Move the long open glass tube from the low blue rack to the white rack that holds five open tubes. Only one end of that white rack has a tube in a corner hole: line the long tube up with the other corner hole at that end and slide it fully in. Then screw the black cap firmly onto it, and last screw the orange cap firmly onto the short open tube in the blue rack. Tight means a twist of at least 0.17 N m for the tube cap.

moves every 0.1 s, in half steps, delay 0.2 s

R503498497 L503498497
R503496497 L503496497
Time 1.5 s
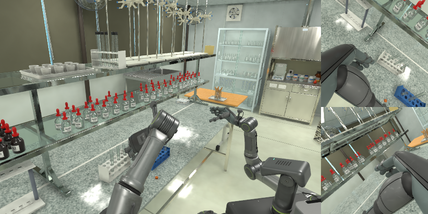C519 R589628562407524530524475594114t518487647i525624648m505625649r485625645l467623622e657704519 L485613442516560578591461511114t518513647i525376648m505376649r485375645l467377622e473628347

R503492497e499494499 L504492499e497494503
R503484500e499488499 L503484500e497486503
R503474500e499478499 L503474500e496478504
R503466500e499470499 L501466499e496470504
R503458497e499462499 L503458497e496460504
R503450497e499454499 L503450497e497452503
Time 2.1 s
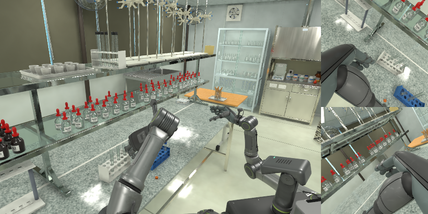C519 R589624562407524530524475594114t518487647i525624648m505625649r485625645l467623622e657701519 L485610442516560578591461511114t518513647i525376648m505376649r485375645l467377622e474625347

R503442497e499446499 L503440497e503442500
R503434497e499438501 L504432499e510434496
R504428499e499432501 L504428499e513430493
R504430499e499434501 L503430497e508432497
R504436499e500440500 L503436497e501440501
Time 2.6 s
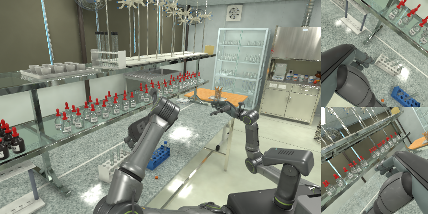C519 R589612562407524530524475594114t518487647i525624648m505625649r485625645l467623622e657690519 L485598442516560578591461511114t518513647i525376648m505376649r485375645l467377622e475613346

R501442499e499444499 L501440499e497444503
R501442499e497446500 L503442500e497444503
R501440499e497446500 L504440499e497444503
R503438497e499444499 L504438499e497442503
R503438497e499442499 L503438497e497442503
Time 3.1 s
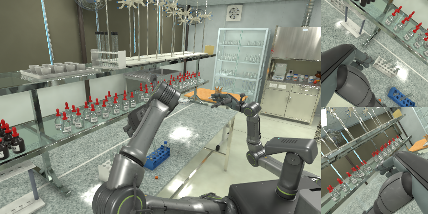C519 R589601562407524529524475594114t518487647i525624648m505625649r485625645l467623622e657678519 L485587442516560578591461511114t518513647i525376648m505376649r485375645l467377622e476601346

R503440497e499444499 L503440497e496444504
R503440497e499444499 L503440497e497442503
R503442497e499446499 L504440499e496444504
R503438497e499442499 L504438499e497440503
R504440499e499444499 L504440499e494442506
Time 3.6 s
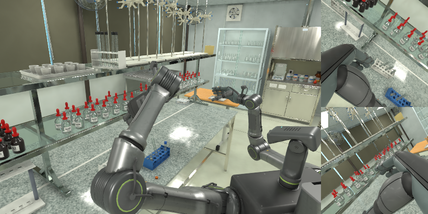C519 R589589562407524529524475594114t518487647i525624648m505625649r485625645l467623622e657666519 L485575442516560578591461511114t518513647i525376648m505376649r485375645l467377622e476590346

R504438499e499442499 L503438497e497440503
R504440499e499444499 L501438499e496442504
R503440497e499444499 L501440499e496444504
R503442497e499446499 L503442497e496444504
R501442499e499446499 L504442499e496446504
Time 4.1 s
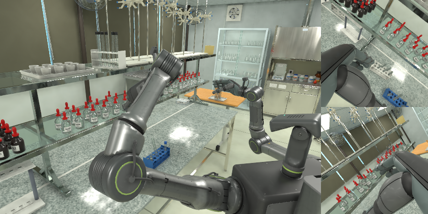C519 R589578562407524530524475594114t518487647i525624648m505625649r485625645l467623622e657655519 L485564442516560578591461511114t518513647i525376648m505376649r485375645l467377622e476578346

R501440499e499444499 L504440499e499442501
R504440499e499444499 L504440499e497442503
R504440499e499446499 L503442497e494444506
R504440499e499444499 L503440497e497444503
R503442497e499446499 L503440497e496444504
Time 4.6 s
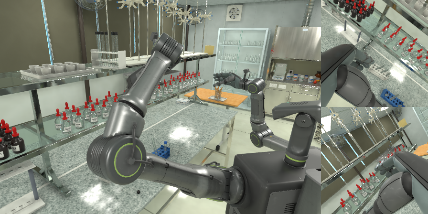C519 R589567562407524529524475594114t518487647i525624648m505625649r485625645l467623622e657644519 L485553442516560578591461511114t518513647i525376648m505376649r485375645l467377622e476567346

R503440497e499444499 L503438497e497442503
R503438497e499444499 L504438499e497442503
R503438497e499442499 L504440499e496442504
R503440497e499444499 L504440499e496442504
R503438497e499442499 L503438497e497442503
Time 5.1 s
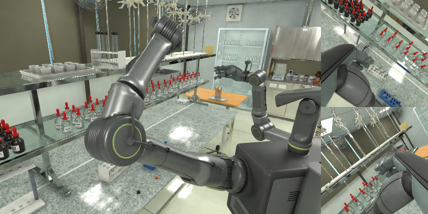C519 R589556562407524529524475594114t518487647i525624648m505625649r485625645l467623622e657632519 L485541442516560578591461511114t518513647i525376648m505376649r485375645l467377622e476556346

R504440499e499444499 L503440497e496444504
R504440499e499444499 L503440497e497444503
R504442499e499446499 L504442499e497444503
R503444497e499448499 L504442499e496446504
R503442497e499446499 L504440499e497444503
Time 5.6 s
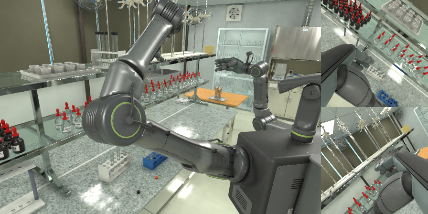C519 R589544562407524530524475594114t518487647i525624648m505625649r485625645l467623622e657621519 L485530442516560578591461511114t518513647i525376648m505376649r485375645l467377622e476544346

R503442497e499446499 L503440497e496444504
R503442497e499446499 L503442497e494444506
R504446499e499450499 L503446497e489450509
R504452499e497456497 L504452499e480456515
R504460499e497464497 L504460499e479464516
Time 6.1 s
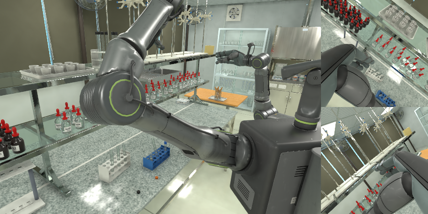C519 R589533562407524529524475594114t518487647i525624648m505625649r485625645l467623622e657610519 L485519442516560578591461511114t518513647i525376648m505376649r485375645l467377622e475533346

R503468497 L504468499e485472513
R503478497 L503478497e492482509
hold
hold
hold
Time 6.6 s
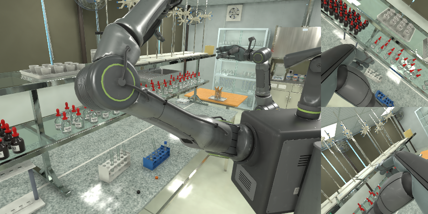C519 R589528562407524530524475594114t518487647i525624648m505625649r485625645l467623622e657605519 L485514442516560578591461511114t518513647i525376648m505376649r485375645l467377622e473528348

hold
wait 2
R503488497e499494499 L506490497e499492504
R504476499e499482499 L506478497e499480504
R506460497e499466499 L506462497e497464503
R506446497e500450500 L504446496e501448501
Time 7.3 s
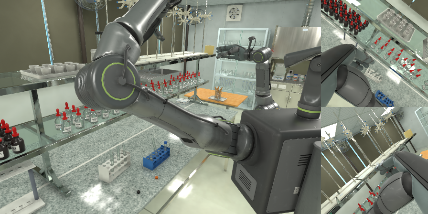C519 R589527562407524529524475594114t518487647i525624648m505625649r485625645l467623622e657603519 L485513442516560578591461511114t518513647i525376648m505376649r485375645l467377622e473527347

R504434496e499438501 L503432497e511434494
R503430497e499434501 L503430497e514430494
R503434497e497438500 L503432497e510434496
R504438499e497442500 L504436499e503440500
R504440499e499444499 L504438499e499442504
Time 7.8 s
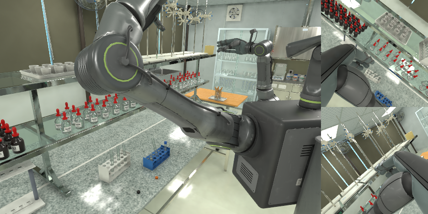C519 R589515562407524529524475594114t518487647i525624648m505625649r485625645l467623622e657592519 L485501442516560578591461512114t518513647i525376648m505376649r485375645l467377622e476515346

R503440497e499444499 L504440499e496442504
R503440497e499444499 L503440497e496444504
R503440497e497444500 L503440497e496444504
R504442496e499446499 L504442496e496444504
R506440497e499446499 L506440497e497444503
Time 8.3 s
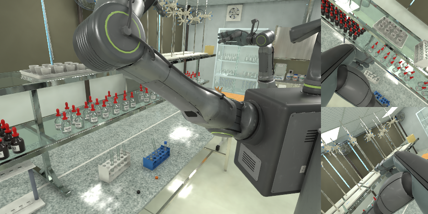C519 R589505562407524529524475594114t518487647i525624648m505625649r485625645l467623622e657580519 L485491442516560578591461511114t518513647i525376648m505376649r485375645l467377622e476504346

R506442497e499446499 L506442497e494444506
R504440499e499444499 L504440499e494442506
R503442497e497446497 L504442499e493444507
R503448497e496452496 L503448497e485452513
R503460497e496464496 L503460497e478464517
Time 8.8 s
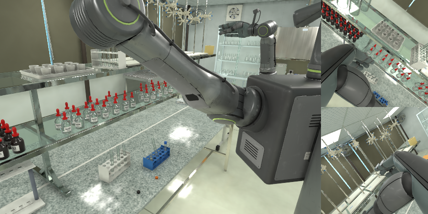C519 R589493562407524530524475594114t518487647i525624648m505625649r485625645l467623622e657569519 L485479442516560578591461511114t518513647i525376648m505376649r485375645l467377622e476492346

hold
hold
L504494499
hold
hold
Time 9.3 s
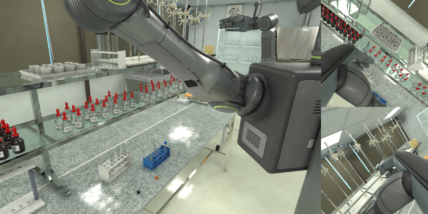C519 R589488562407524530524475594114t518487647i525624648m505625649r485625645l467623622e657565519 L485474442516560578591461511114t518513647i525376648m505376649r485375645l467377622e473488348

hold
hold
E501502
E508519
E519548
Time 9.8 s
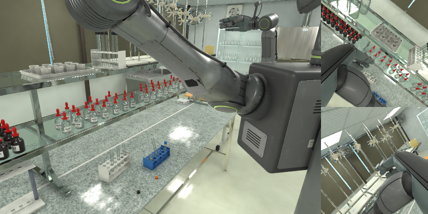C519 R589488562407524530524475594114t518487647i525624648m505625649r485625645l467623622e657564519 L485473442516560578591461511114t518513647i525376648m505376649r485375645l467377622e473488347

E532578
E538594
E537588
E526562
hold
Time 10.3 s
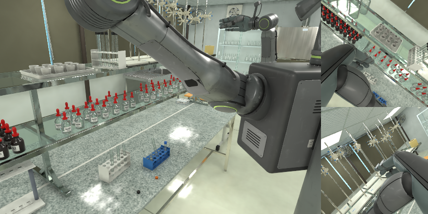C519 R589488562407524529524475594114t518487647i525624648m505625649r485625645l467623622e657564519 L485473442516560578591461511114t518513647i525376648m505376649r485375645l467377622e474488347

hold
hold
hold
hold
hold
hold
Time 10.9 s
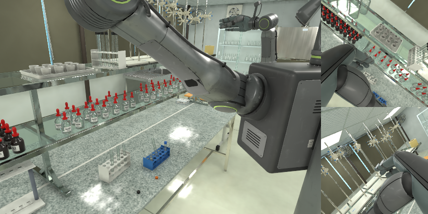C519 R589488562407524530524475594114t518487647i525624648m505625649r485625645l467623622e657564519 L485473442516560578591461511114t518513647i525376648m505376649r485375645l467377622e474488347

hold
Li501500500m501500500r500518501l500506503
Li502500500m502500500r500551490l502532507
Li503500500m502500500r502572456l508568489
Lm502500500r503553438l508567455
Lr502521450l504537445
Ll501507466
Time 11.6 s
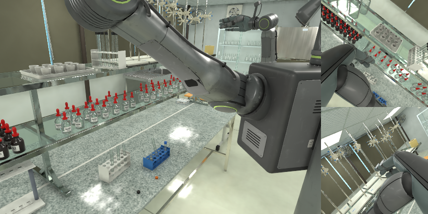C519 R589488562407524530524475594114t518487647i525624648m505625649r485625645l467623622e657564519 L485473442516560578591461511114t518513647i528376649m507376649r487450602l474447609e474488347

hold
Lr500500498l501500498
Ll501500498
L506500501l501500498
L507502507500500497500l501500498
L509506513500500493500
L511510519502500489500
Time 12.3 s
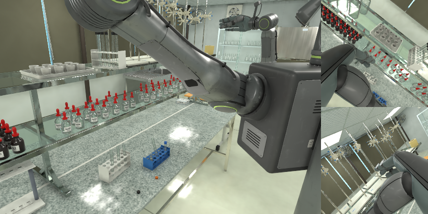C519 R589488562407524530524475594114t518487647i525624648m505625649r485625645l467623622e657564519 L485474442516560578591461511114t518513647i528376648m508376649r488452579l475455573e474488347

L511514526501500484500l500499499
L514520534502500482500
L516524540500500478500l500499499
L519528545500500476500
L521532548501498470500
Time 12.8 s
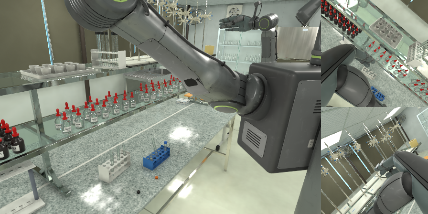C519 R589488562407524530524475594114t518487647i525624648m505625649r485625645l467623622e657564519 L487476447521558579587453511114t518513647i528376648m508376649r488452579l475454572e472487351

L522536553500498466500
L524542556500496461500
L525546561498494458500
L528552561496492456500
L531556562496490452500
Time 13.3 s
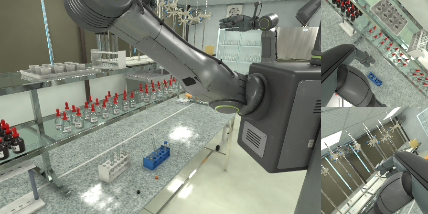C519 R589488562407524530524475594114t518487647i525624648m505625649r485625645l467623622e657564519 L491483458532553579575435513114t518513647i528376648m508376649r488452579l475453571e468488357

L533560562494486446500
L533564562492484442500
L532568560488480438500
L531570559486478434500
L532572556482474432500
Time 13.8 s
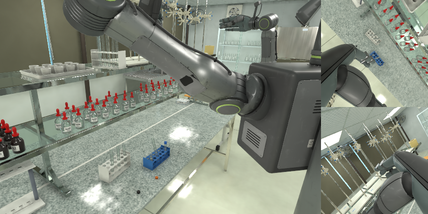C519 R589488562407524530524475594114t518487647i525624648m505625649r485625645l467623622e657564519 L498496472543542580542412523114t518513647i528376648m508376649r488452579l475453571e464490366

L530576554480470429500
L531578552476466427500
L530580547472464425500
L525582543468460422500
L523582540464458420500
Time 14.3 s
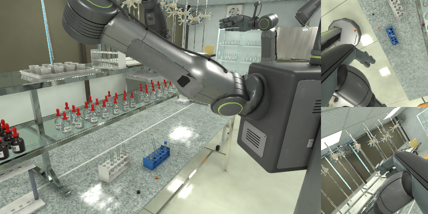C519 R589488562407524530524475594114t518487647i525624648m505625649r485625645l467623622e657564519 L503509483545533583497408538114t518513647i528376648m508376649r488452579l475453571e458495375

L518584536461454420500
L514584534456452419500
L512586528453450418500
L507584524450448418500
L500582524447444417500
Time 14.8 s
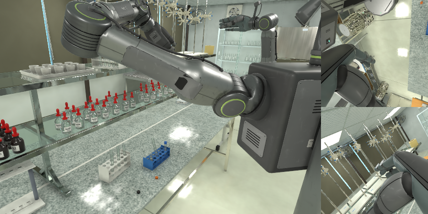C519 R589488563407524530524475594114t518487647i525624648m505625649r485625645l467623622e657564519 L507526492536534587440438550114t518513647i528376648m508376649r488452579l475453571e453506381

L489578530448440414500
L476574536448434414500
L464572540448428414500
L457572537449426416500
L456574531448426419500
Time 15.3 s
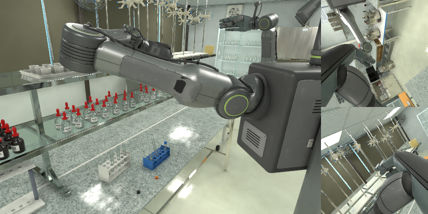C519 R589488562407524530524475594114t518487647i525624648m505625649r485625645l467623622e657564519 L505542500525548584404499529114t518513647i528376648m508376649r488452579l475453571e449517383

L456578524451428422500
L455580516450430425500
L452584509451430427500
L448586502454432427500
L445590494455432429500
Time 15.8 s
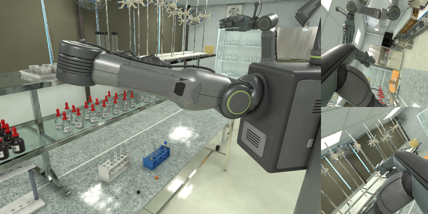C519 R589488562407524530524475594114t518487647i525624648m505625649r485625645l467623622e657564519 L496559506517566573418551473114t518513647i528376648m508376649r488452579l475453571e447525380

L442592487456432433500
L442594480457432435500
L442594472459434438500
L443594464462436441500
L444594458463438447500e502522474
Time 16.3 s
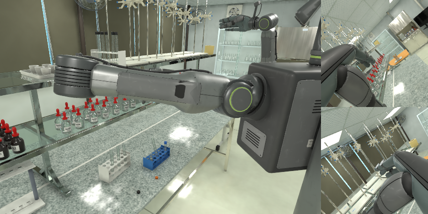C519 R589488562407524529524475594114t518487647i525624648m505625649r485625645l467623622e657564519 L484580505523579557476562425114t518513647i528376648m508376649r488452579l475453571e446533375

L447592452466440451500
L449588448468442454500
L454582444470444457500
L457576442472446463500
L462572441474450467500
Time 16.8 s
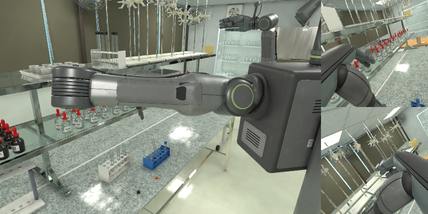C519 R589488562407524529524475594114t518487647i525624648m505625649r485625645l467623622e657564519 L474597499529582549524544413114t518513647i528376648m508376649r488452579l475453571e447538370

L466566441475454471500
L470560443477458474500
L474552445480462478500
L479546449482466481500
L482538454486470483500
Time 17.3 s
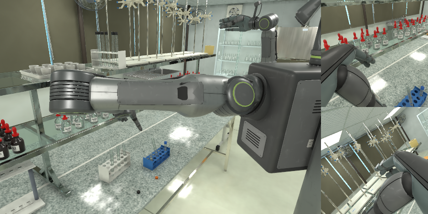C519 R589487562407524529524475594114t518487647i525624648m505625649r485625645l467623622e657564519 L466612489532583545559520422114t518513647i528376648m508376649r488452579l475453571e447539366

L486532459488476486500
L488524465490480490500
L491516472493486493500
L495510479495490496500
hold
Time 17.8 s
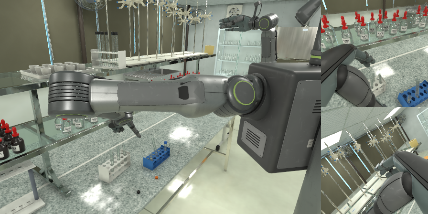C519 R589488562407524529524475594114t518487647i525624648m505625649r485625645l467623622e657564519 L462620481533584544574507433114t518513647i528376648m508376649r488452579l475453571e448539364

hold
hold
hold
hold
L471518493498496501500t500499500i500503501m500501500
L437544490497492500500t500496501i500507501m500504500
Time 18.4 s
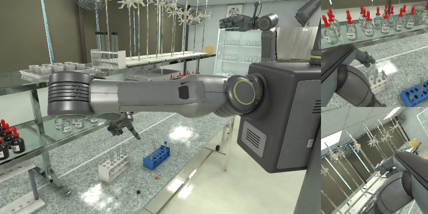C519 R589488562407524530524475594114t518487647i525624648m505625649r485625645l467623622e657564519 L462622480532584544576505435114t518513647i528376649m508376649r488452579l475453571e448540364

L409566488497490500500t500493501m500505500
L399574488497488500500t500492501i500504500m500505500
L397578489497488500500i500503499m500505500
L401580491496488501500t499500500i500499500m500501500
L409586492496488501500t500494501i500503500m500504500r500500499l500500499
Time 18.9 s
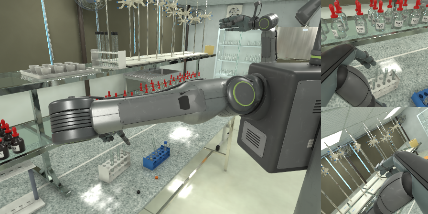C519 R589487562407524529523475594114t518487647i525624648m505625649r485625645l467623622e657564519 L445633479530585544580503440103t518504648i528385649m508382649r488452579l475453571e450558358

L417592497496488501500t500499500i500501500m500502500r500499500
L427600500496486501500t500498500i500501500
L435608501496486501500t500492500i500504500m500505500r500499497l501500498
L446614506496486501500t500502499i500499500m500501500r500501500l501500500
L456614511497488502500i500499500m500499500r500501501
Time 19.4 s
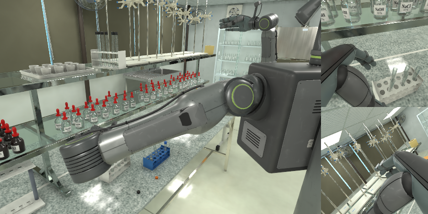C519 R589488562407524530524475594114t518487647i525624648m505625649r485625645l467623622e658564519 L428652479527586543584501446096t518500649i528387649m508386649r488452578l474453570e456583360

L477604519
L494586523t500502500l500500501
L506556520
L508528511498498501500
hold
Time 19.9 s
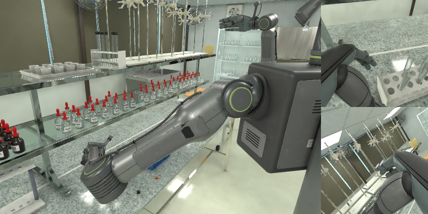C519 R589488563407524530524475594114t518487647i525624648m505625649r485625645l467623622e657564519 L423672483525587543587500450100t518503648i528386649m508385649r488453579l475453571e464603368

hold
hold
hold
hold
hold
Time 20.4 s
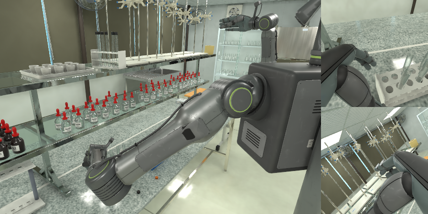C519 R589488562407524530524475594114t518487647i525624648m505625649r485625645l467623622e657564519 L423673483525587543587500451100t518503648i528386649m508385649r488453579l475453571e465605369

hold
L503494498
hold
L502494496
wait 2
L503496498
hold
L506500501
L510512510
L511522519
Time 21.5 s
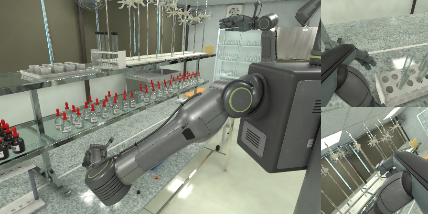C519 R589488562407524530524475594114t518487647i525624648m505625649r485625645l467623622e657564519 L423673483525587543587500451100t518503648i528386649m508385649r488453579l475453571e464604369

L515530526503498500500
L515534529
L517536527
L515530526
L510520515
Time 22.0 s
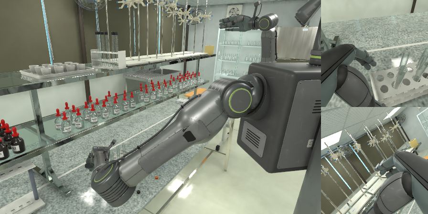C519 R589488563407524530524475594114t518487647i525624648m505625649r485625645l467623622e657564519 L426679488524586544587500451100t518503648i528386649m508385649r488453579l475453571e468611374

L507508507
hold
Lt500497500i500502500m500503500
Lt500495500i500504500m500505500
Lt500495500i500504500m500505500
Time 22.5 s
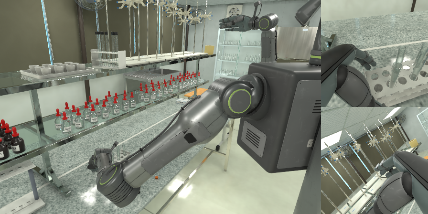C519 R589488562407524530524475594114t518487647i525624648m505625649r485625645l467623622e657564519 L427682490524586544587500451099t518503648i528386649m508386649r488453579l475453571e470614376

Lt500495500i500504500m500505500
Lt500495500i500504500m500505500
Lt500495500i500504500m500505500
Lt500495500i500504500m500505500
Lt500495500i500504500m500505500
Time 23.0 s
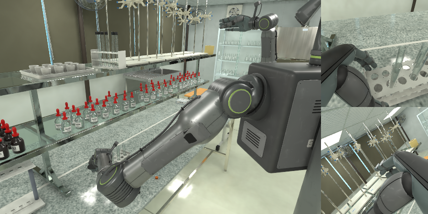C519 R589488562407524530524475594114t518487647i525624648m505625649r485625645l467623622e657564519 L427682490524586544587500451083t518494648i528393649m508394649r488453579l475453571e470614376

Lt500496500i500504500m500505500
Lt500496500i500504500m500505500
Lt500496500i500504500m500505500
Lt500496500i500499500m500505500
Lt500496500m500505500
